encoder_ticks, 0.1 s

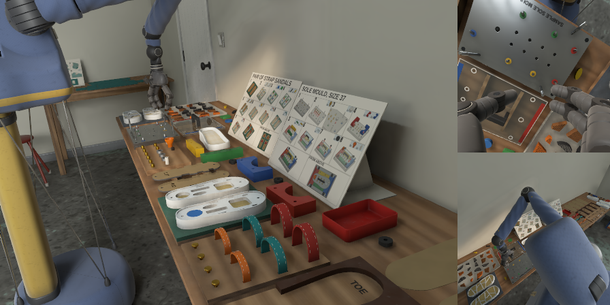R joints 103 17 -121 120 -61 -2 83, 579 -5 103, 0 0 -100, -27 96 0, 59, tips 0 -41 167, 15 40 168, -15 40 168. Torso joints 786. Base. Camera -34 -1858 474, 43 84 -32, 87 -48 -9
3218,2247,675,3418,1353,2021,2997,59,0,-41,167,15,40,168,-15,40,168,786,0,0,2048

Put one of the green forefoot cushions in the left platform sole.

3222,2283,662,3372,1355,2039,2993,58,0,-41,167,15,41,169,-15,40,168,787,0,0,2048
